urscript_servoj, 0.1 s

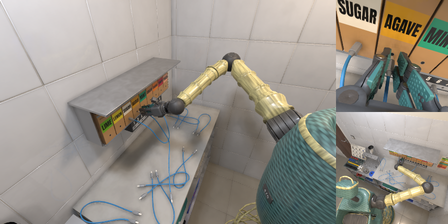R joints 138 71 34 130 -158 -67 -81, 739 -450 381, 87 -33 -37, -35 -94 0, 16. Torso joints 782. Base. Camera 501 319 919, 10 -81 -57, -99 -10 -2
servoj([2.4095, 1.2411, 0.5917, 2.2619, -2.7501, -1.1708, -1.4147])
rq_move(220)
set_torso([0.782])
set_base([0.000, 0.000, 0.0000])

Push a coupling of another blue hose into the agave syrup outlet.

servoj([2.4059, 1.2304, 0.5925, 2.2415, -2.7465, -1.1543, -1.4127])
rq_move(254)
set_base([0.000, 0.000, -0.0003])
